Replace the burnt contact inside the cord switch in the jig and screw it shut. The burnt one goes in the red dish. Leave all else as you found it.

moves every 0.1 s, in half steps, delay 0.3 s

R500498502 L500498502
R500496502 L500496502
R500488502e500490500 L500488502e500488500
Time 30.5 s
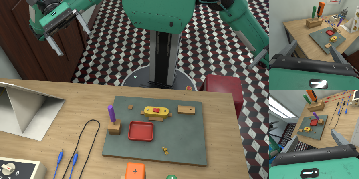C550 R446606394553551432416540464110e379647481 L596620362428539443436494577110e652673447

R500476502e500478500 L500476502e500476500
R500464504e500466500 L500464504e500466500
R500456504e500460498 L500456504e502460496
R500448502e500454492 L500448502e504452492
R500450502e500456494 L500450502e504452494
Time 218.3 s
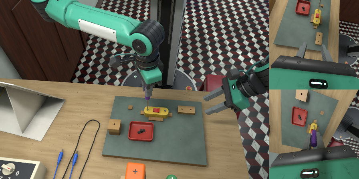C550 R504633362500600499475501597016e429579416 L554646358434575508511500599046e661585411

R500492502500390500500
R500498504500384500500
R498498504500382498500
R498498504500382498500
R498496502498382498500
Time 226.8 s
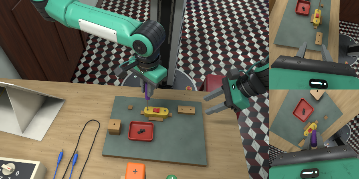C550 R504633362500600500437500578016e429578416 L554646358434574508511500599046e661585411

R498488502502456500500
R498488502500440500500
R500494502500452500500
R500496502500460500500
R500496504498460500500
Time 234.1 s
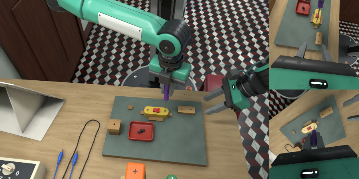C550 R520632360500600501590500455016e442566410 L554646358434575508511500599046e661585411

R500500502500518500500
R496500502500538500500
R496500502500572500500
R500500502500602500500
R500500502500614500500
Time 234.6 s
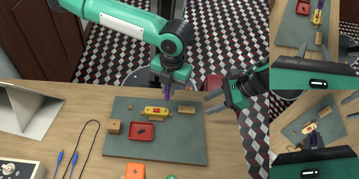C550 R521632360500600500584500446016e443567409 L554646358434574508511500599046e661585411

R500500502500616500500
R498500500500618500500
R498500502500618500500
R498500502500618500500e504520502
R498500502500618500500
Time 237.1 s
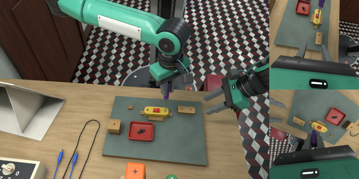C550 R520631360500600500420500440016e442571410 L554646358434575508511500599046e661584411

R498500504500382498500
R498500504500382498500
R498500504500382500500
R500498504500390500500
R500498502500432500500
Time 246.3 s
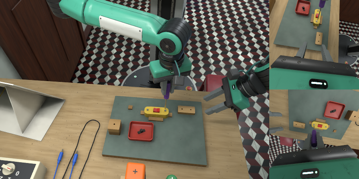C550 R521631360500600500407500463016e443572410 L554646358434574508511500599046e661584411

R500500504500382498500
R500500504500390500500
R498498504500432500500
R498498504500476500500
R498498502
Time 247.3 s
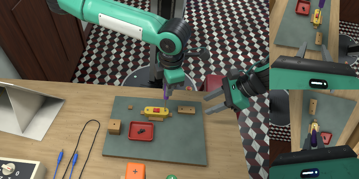C550 R521632361500600500523500403016e442569410 L554646358434575508511500599046e661585411

R500500498
R500498498
R502500498498504500500
R500500502498520500500
R498500506498542498500
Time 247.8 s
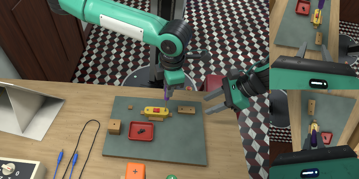C550 R521632360500600500518500402016e443569410 L554646358434575508511500599046e661585411

R498502504500572498500
R498500502500596500500
R498500502500604502500
R498500502500606500500
R496500502500608500500
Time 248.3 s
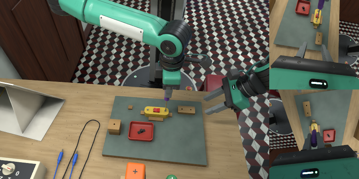C550 R521633360500600500495500400016e443570410 L554646358434574508511500599046e661585411

R496500502500608500500
R496500504500608500500
R498498504500608502500e506522504
R498498504502608502500
R498500504502608500500
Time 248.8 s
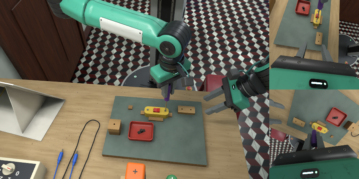C550 R521633360500600500409500459016e443573411 L554646358434575508511500599046e661585411

R498500504500608500500
R498500504500608500500
R498498504500608500500
R500498504500596500500
R500492504502526500500
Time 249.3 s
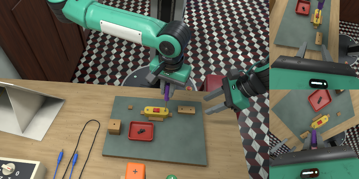C550 R521633360500600500413500549016e443578412 L554646358434574508511500599046e661585411

R500486504502450498500
R498488502500406498500
R498494502498390500500
R498498504500384500500
R500498504500382498500
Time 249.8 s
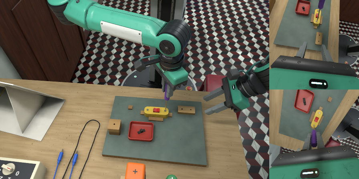C550 R521632360500600501448499585016e444579412 L554646358434574508511500599046e661585411

R500496502500382498500
R498496504500382500500
R498498504498382500500
R498498504500382498500
R498498504500382498500
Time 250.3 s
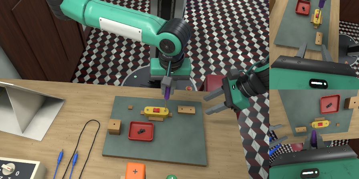C550 R521631360500600501400500494016e443574411 L554646358434575508511500599046e661585411

R498498502500382498500
R500500504500382500500
R500500504500382500500
R498500504500382500500
R498498504500390498500
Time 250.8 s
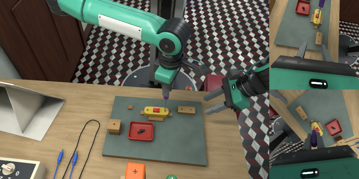C550 R521631360500600500452500412016e442570410 L554646358434575508511500599046e661585411

R498498504500432498500
R498498502500476500500
hold
hold
R500500502498504500500
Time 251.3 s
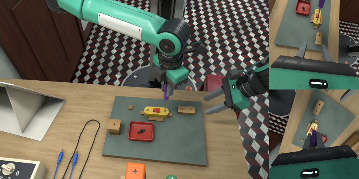C550 R521632361500600500555500416016e442567410 L554646358434575508511500599046e661585411

R500502502498506500500
R502502502
hold
R504498500
R502498500500504500500
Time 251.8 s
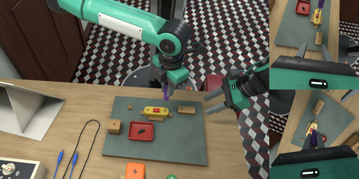C550 R521632360500600499554500416016e442567410 L554646358434575508511500599046e661585411

R500498502500520500500
R496500504500542498500
R496500504500574498500e500518502
R498500502500602500500
R500500502500614502500
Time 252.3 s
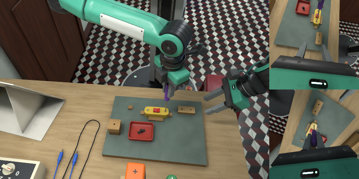C550 R521632360499600500548500412016e443568410 L554646358434575508511500599046e661585411

R500500502500618502500
R498500502500618500500
R496500502500618500500
R496500502500618500500
R498498504500618500500
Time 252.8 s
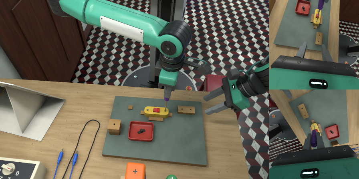C550 R521633360499600500459500409016e443571410 L554646358434574508511500599046e661585411

R498498504500618502500
R498500504502618500500e508520502
R498500504502618500500
R498500506500616500500
R498500506500616500500
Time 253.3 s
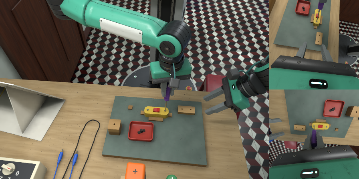C550 R521633360500600500400500497016e443574411 L554646358434575508511500599046e661585411

R498498504502618498500e506528506
R500498504502618498500
R500498504502604500500
R500492504500532500500
R500486504500452500500
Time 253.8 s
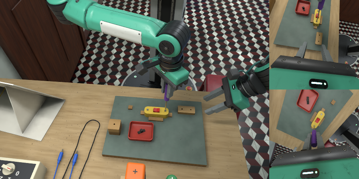C550 R520633360500600500453500588016e443580412 L554646358434574508511500599046e661585411

R498488504500406500500
R498494504500388500500
R498498502500384498500
R498498502500384498500
R498498504500382500500
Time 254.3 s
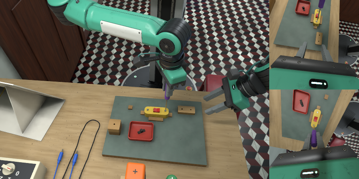C550 R521631360500600500458500591016e443579412 L554646358434574508511500599046e661585411

R500496504498382500500
R500496504500382498500
R498498504500382500500
R498498502500382500500
R500500504500382498500
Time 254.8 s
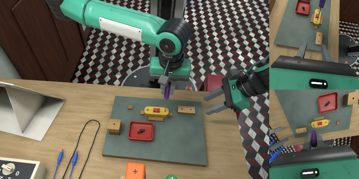C550 R520631360500600500401500513016e443574411 L554646358434575508511500599046e661585411

R500500504500382498500
R498498502500382500500
R498498504500382500500
R500500504500390498500
R500500502500432498500
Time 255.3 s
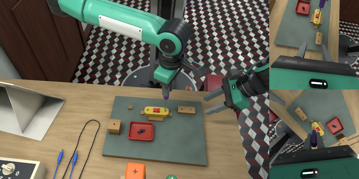C550 R521632361500600500455500411016e442570410 L554646358434574508511500599046e661585411

R498498502500476500500
hold
hold
R500500502498506500500
R502502502498510500500
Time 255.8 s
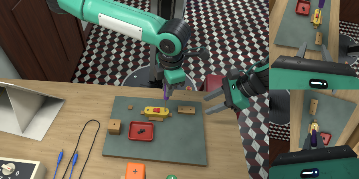C550 R521632361500600500528500404016e442568410 L554646358434575508511500599046e661585411

R502502502
R502500500500502500500
R502498498
R502498498500504500500
R498500502500520500500
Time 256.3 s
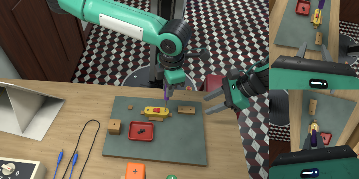C550 R521632361500600499524500403016e443568410 L554646358434575508511500599046e661585411

R496500506498540498500
R496500504498570500500e498518504
R498500502500596500500
R500500502500606500500
R498500502500608500500
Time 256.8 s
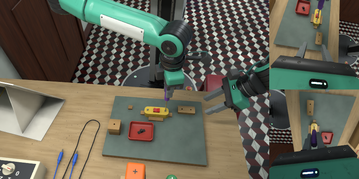C550 R521633360500600500508500400016e443569410 L554646358434574508511500599046e661585411

R498500502500608500500
R498498502500608500500
R498498504502608500500
R498498504502608500500
R498500504500608500500
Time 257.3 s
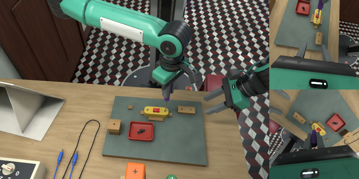C550 R521633360500600500422499437016e443573411 L554646358434574508511500599046e661585411

R498500504500608500500
R498500506502608500500
R498500504502608498500
R498500504502608498500
R500498506502594500500
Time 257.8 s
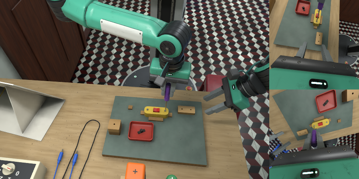C550 R521633360499600499403500524016e443576411 L554646358434575508511500599046e661585411

R500492504500526500500
R500486504500450500500
R498488502500406500500
R498494502500388498500e502488496
R498496504500384498500
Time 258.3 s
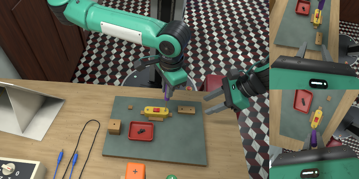C550 R521633360500600500455500590016e444579412 L554646358434575508511500599046e661585411

R498498504500384500500
R498498502500382500500
R500498504500382498500
R498498504498382498500
R498496504498382498500
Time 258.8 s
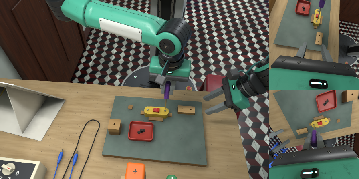C550 R520631360499600501400499510016e443575411 L554646358434575508511500599046e661585411

R498498504500382500500
R498500504500382500500
R500498502500382500500
R500498504500382500500
R498500504500382500500
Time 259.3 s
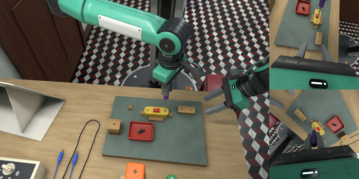C550 R520631361500600500448500415016e442571410 L554646358434575508511500599046e661585411

R498500504500390498500
R498498504500432498500
R498498502500476500500
hold
hold
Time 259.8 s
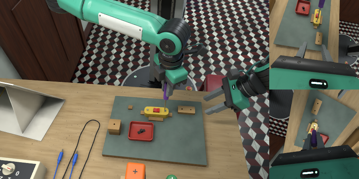C550 R521632361500600500544500410016e442568410 L554646358434574508511500599046e661585411

R500500502500506500500
R500502502500510500500
R502500502
R502498500
R504498500
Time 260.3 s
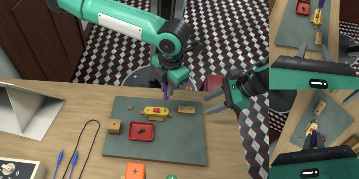C550 R521632361500600500560500420016e442567410 L554646358434574508511500599046e661585411

R502500500500504500500
R498500504500520500500
R496500504498542500500
R496502504500574500500
R498502502500604500500e506520502
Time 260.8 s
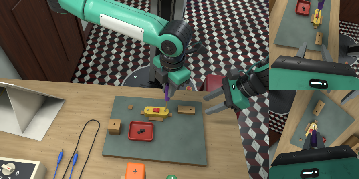C550 R521632360500600500557500418016e443568410 L554646358434575508511500599046e661585411

R498502502500616502500
R498502500500618502500
R498502502500618500500
R496502502500618500500
R496502502500618500500
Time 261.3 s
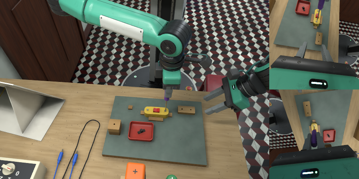C550 R521633360500600500484500401016e443570410 L554646358434575508511500599046e661584411

R496502502502618500500
R496502504502618500500
R498502504502618502500
R498502506502618502500
R498502506500618500500
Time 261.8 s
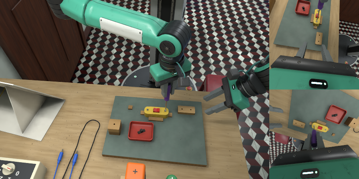C550 R521633360500600500408500460016e443574411 L554646358434575508511500599046e661584411

R498502506500618500500e502530508
R498502504502618500500
R500502504502618500500
R500502504500604500500
R500496504500532498500
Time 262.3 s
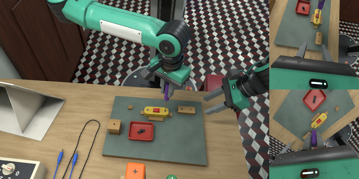C550 R520633360500600500432500573016e443579412 L554646358434575508511500599046e661585411

R498490504500452498500
R498488502500406500500
R498494504500388500500
R500498504500384500500
R500496502500382498500
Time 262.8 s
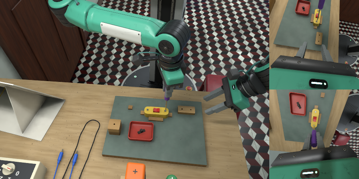C550 R520632360500600500473500596016e443581412 L554646358434575508511500599046e661585411

R500496504500382498500
R498498504498382498500
R498498504498382500500
R498498504500382500500
R500498502500382500500
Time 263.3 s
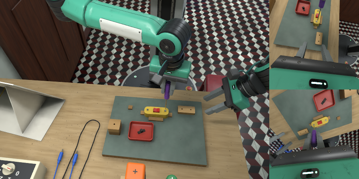C550 R521631360500600501402500520016e443575411 L554646358434575508511500599046e661585411

R500498502500382498500
R498500504500382498500
R498500504500382500500
R498500504500382500500
R500498504500390500500
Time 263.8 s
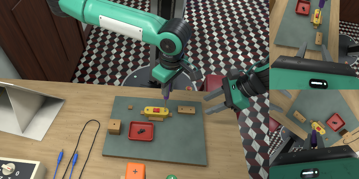C550 R521632361500600500440500420016e443571410 L554646358434574508511500599046e661585411

R500498504500432500500
hold
R498498502
R498498502500500500500
hold
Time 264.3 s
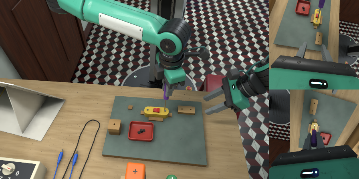C550 R521632361499600500531500405016e442568410 L554646358434574508511500599046e661585411

R498498502500496500500
R498496502500480498500
R498494502500464498500
R498496504498458500500
R498496504498460500500
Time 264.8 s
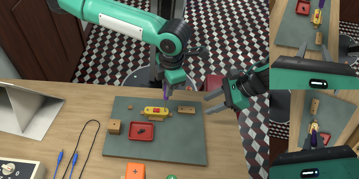C550 R521632361499600500533500406016e442568410 L554646358434575508511500599046e661585411

R498496502500476500500
hold
hold
hold
R500500504
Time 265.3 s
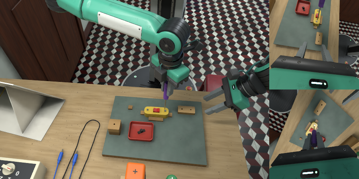C550 R520631361500600499561499420016e442567410 L554646358434574508511500599046e661585411

R502502502500498500500
R500504502
R500504502
hold
hold
R498500504
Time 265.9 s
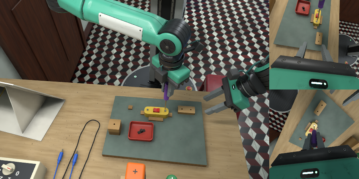C550 R521632361500600500562500422016e442567410 L554646358434575508511500599046e661585411

R498502504
hold
hold
R498500502500502500500
R498498502500504500500
R500498502
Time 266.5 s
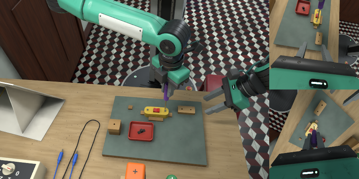C550 R521633361500600500562500421016e442568410 L554646358434575508511500599046e661585411

R502498500
R504500500
R504500500500504500500
R500498502500518500500
R496498504498538498500e498514502
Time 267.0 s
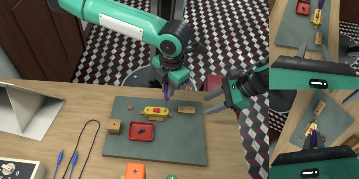C550 R521633360500600500561500420016e443568410 L554646358434575508511500599046e661585411

R496500504498572498500
R498502502500602500500
R500500500500614500500
R500500502500618500500
R498500502500618500500
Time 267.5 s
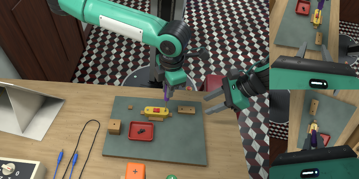C550 R521633360500600500523500403016e443570410 L554646358434575508511500599046e661585411

R498500502500618500500
R498500502500618500500
R498500502500618500500
R496500504500616500500
R496500504500616500500
